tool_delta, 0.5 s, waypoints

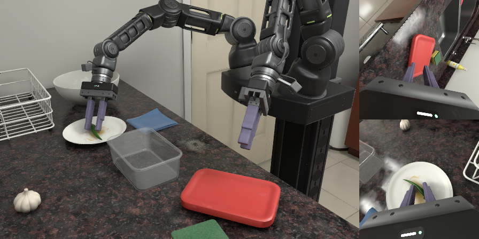R -288 465 964, -14 79 -60, -98 0 22, 25. L 148 391 709, -34 70 -63, -29 -72 -64, 27. Camera 492, -1 42 91, 100 2 0

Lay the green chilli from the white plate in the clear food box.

R499501500500501500494 L500500500
